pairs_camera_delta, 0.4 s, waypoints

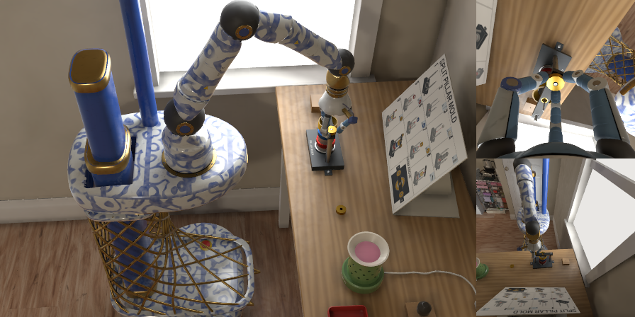R 274 -87 1890, 1 66 75, -100 -4 5, 29, tips 0 -22 147, 19 11 147, -20 12 147. Base. Camera 1537, -2 -66 -75

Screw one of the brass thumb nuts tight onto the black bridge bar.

position x=+0 y=+0 z=+0 rotation rx=+0.2 ry=+7.7 rz=+8.6 grip=-18 thumb thumb_x=+0 thumb_y=+5 thumb_z=-1 index index_x=-8 index_y=-4 index_z=-2 middle middle_x=+7 middle_y=-3 middle_z=-2 | base forward=+0 left=+0 turn_left=+0.0
